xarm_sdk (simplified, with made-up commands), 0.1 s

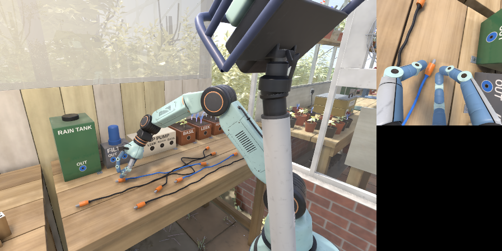R 592 216 50, 26 52 -81, 91 -42 2, 19, tips 0 -36 147, 7 4 147, -7 4 147. Base. Camera -129 603 527, 61 -72 -32, -76 -65 1
arm.set_servo_cartesian([592.1, 216.4, 49.7, 178.3, -35.6, 65.9])
arm.set_gripper_position(116)
arm.move_thumb(0.0, -36.0, 146.9)
arm.move_index(7.4, 4.3, 147.1)
arm.move_middle(-7.4, 4.2, 147.1)
base.move(0.0, 0.0, 0.0)

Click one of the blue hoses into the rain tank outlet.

arm.set_servo_cartesian([591.0, 211.4, 37.7, 178.3, -35.6, 65.4])
arm.set_gripper_position(109)
arm.move_thumb(0.0, -35.9, 146.9)
arm.move_index(6.5, 3.8, 146.2)
arm.move_middle(-7.4, 4.3, 146.6)
base.move(-0.1, -0.1, 0.0)
